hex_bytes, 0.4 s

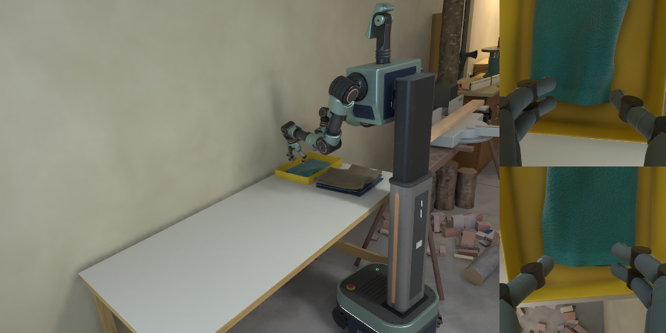R 373 765 2222, -21 97 -14, -70 -5 71, 60, tips 0 -39 145, 12 38 147, -12 38 147. L 212 766 2066, 21 94 29, 72 5 -69, 56, tips 0 37 145, 12 -36 147, -12 -36 147. Base. Camera 876, -4 35 94, 99 10 0

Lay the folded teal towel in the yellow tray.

8228067A080180B7FF8528008008008008008008008008008207F279C8038127FD8C2800800800800800800800800800800800800
